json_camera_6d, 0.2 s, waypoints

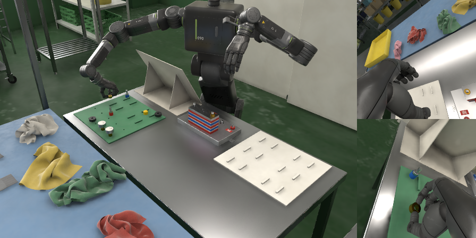R -398 -124 1987, 2 85 52, 93 -21 31, 7, tips 18 30 106, 18 62 108, 7 44 65, -10 41 58, -21 40 53. L 232 -224 1466, 2 85 53, 58 -44 69, 67, tips 15 -5 125, 21 -88 126, 4 -88 125, -12 -88 122, -27 -87 110. Base. Camera 968, -2 -85 -52
{"right": {"position": [-0.398, -0.124, 1.987], "rotation": [-0.378, -0.480, 0.791, 0.925, -0.210, 0.315], "gripper": 0.007, "thumb": [0.018, 0.030, 0.106], "index": [0.018, 0.062, 0.108], "middle": [0.007, 0.044, 0.065], "ring": [-0.010, 0.041, 0.058], "little": [-0.021, 0.040, 0.053]}, "left": {"position": [0.232, -0.224, 1.466], "rotation": [-0.815, -0.290, 0.501, 0.579, -0.439, 0.688], "gripper": 0.067, "thumb": [0.015, -0.005, 0.125], "index": [0.021, -0.088, 0.126], "middle": [0.004, -0.088, 0.125], "ring": [-0.012, -0.088, 0.122], "little": [-0.027, -0.087, 0.110]}, "base": [0.000, 0.000, 0.000]}

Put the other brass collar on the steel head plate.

{"right": {"position": [-0.398, -0.142, 1.976], "rotation": [-0.378, -0.480, 0.792, 0.926, -0.212, 0.314], "gripper": 0.000, "thumb": [0.018, 0.036, 0.103], "index": [0.019, 0.054, 0.104], "middle": [0.007, 0.044, 0.063], "ring": [-0.010, 0.041, 0.057], "little": [-0.021, 0.041, 0.051]}, "left": {"position": [0.232, -0.224, 1.466], "rotation": [-0.815, -0.293, 0.500, 0.580, -0.438, 0.687], "gripper": 0.068, "thumb": [0.015, -0.006, 0.125], "index": [0.021, -0.088, 0.126], "middle": [0.003, -0.089, 0.126], "ring": [-0.012, -0.088, 0.122], "little": [-0.028, -0.090, 0.110]}, "base": [0.000, 0.000, 0.000]}
